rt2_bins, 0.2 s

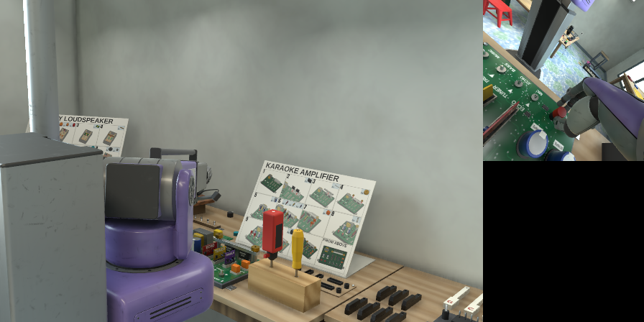R 483 414 55, 0 0 -100, -100 -8 0, 17, tips 15 31 123, 24 66 122, 6 62 123, -9 32 79, -18 32 70. Base. Camera -525 -779 646, 72 67 -21, 68 -73 3

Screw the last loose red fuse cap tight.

0 128 128 128 128 128 120 211 128 126 128 128 127 128 128 128 128 128 128 128 128 128 128 128 128 128
